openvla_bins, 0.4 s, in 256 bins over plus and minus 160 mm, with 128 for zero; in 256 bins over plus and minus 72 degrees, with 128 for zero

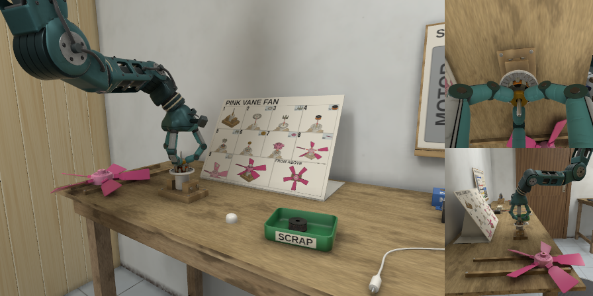R -111 44 770, 2 99 16, -96 6 -28, 20, tips 0 -18 134, 16 9 135, -17 10 136. Base. Camera 1035, -3 -99 -16

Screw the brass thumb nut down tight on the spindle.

128 128 128 130 218 142 8 128 128 128 128 128 128 129 127 127 128 128 128
